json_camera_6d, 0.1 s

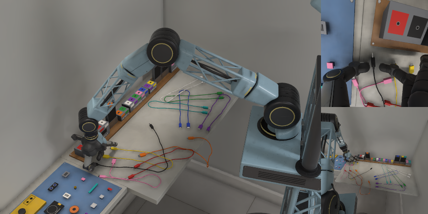R -291 253 2060, 2 72 69, 41 -64 65, 22, tips 0 -24 157, 30 122 159, 0 22 160, -30 124 158. Base. Camera 2290, -2 -79 -61
{"arm": {"position": [-0.291, 0.253, 2.060], "rotation": [-0.910, -0.273, 0.312, 0.414, -0.638, 0.649], "gripper": 0.022, "thumb": [0.000, -0.024, 0.157], "index": [0.030, 0.122, 0.159], "middle": [0.000, 0.022, 0.160], "ring": [-0.030, 0.124, 0.158]}, "base": [0.000, 0.000, 0.000]}

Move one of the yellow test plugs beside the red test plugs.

{"arm": {"position": [-0.288, 0.239, 2.048], "rotation": [-0.910, -0.274, 0.312, 0.415, -0.638, 0.649], "gripper": 0.024, "thumb": [0.000, -0.025, 0.158], "index": [0.030, 0.124, 0.157], "middle": [0.000, 0.023, 0.160], "ring": [-0.030, 0.124, 0.157]}, "base": [0.000, 0.000, 0.000]}
